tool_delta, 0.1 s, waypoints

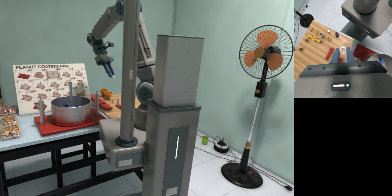R -189 237 1203, 48 85 -21, -40 0 -92, 21. Base. Camera 489, 2 29 96, 100 -7 0

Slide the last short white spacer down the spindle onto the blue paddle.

R520514452509500485480 B500500499
